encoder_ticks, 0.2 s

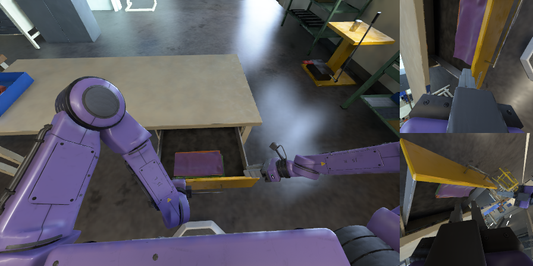R joints 140 56 -12 128 43 -24 63, 355 -223 857, 22 72 -66, -71 58 40, 24. L joints 113 -8 38 135 -114 -86 95, 334 64 834, 64 0 -76, -76 1 -64, 0. Torso joints 770. Base. Head -3 54. Camera 122 -5 1476, 58 -3 -81, -5 -100 0
3643,2685,1914,3502,2539,1770,2769,24,3328,1954,2476,3587,746,1067,3127,0,770,0,0,2048,2013,2666

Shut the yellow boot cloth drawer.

3638,2687,1918,3500,2538,1771,2767,24,3169,1831,2471,3489,845,786,3308,0,771,0,0,2048,2013,2666
